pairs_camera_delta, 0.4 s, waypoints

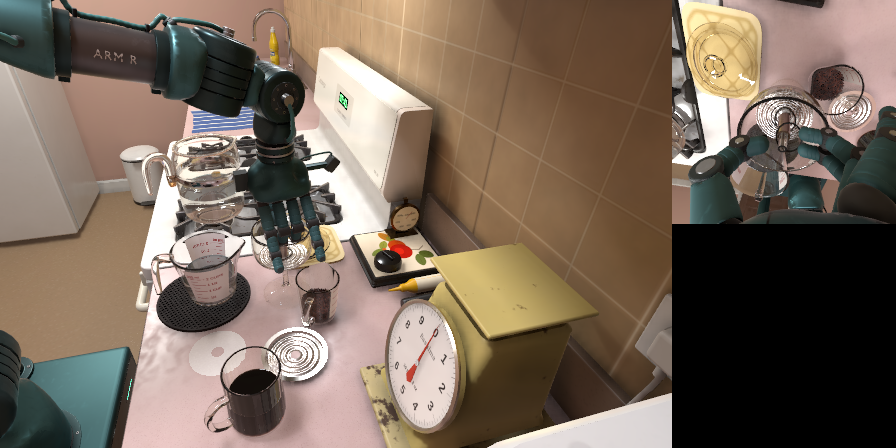R -98 13 712, -3 81 58, 41 54 -74, 32, tips 0 -26 128, 35 102 129, 12 24 131, -12 24 131, -35 98 133. Camera 1460, 0 -84 -54

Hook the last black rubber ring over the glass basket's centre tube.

position x=-3 y=-6 z=+2 rotation rx=-1.7 ry=+0.4 rz=-0.5 grip=-1 thumb thumb_x=+0 thumb_y=+0 thumb_z=+0 index index_x=+0 index_y=+0 index_z=+0 middle middle_x=+0 middle_y=-1 middle_z=+0 ring ring_x=+0 ring_y=+0 ring_z=+0 little little_x=+0 little_y=+4 little_z=-4
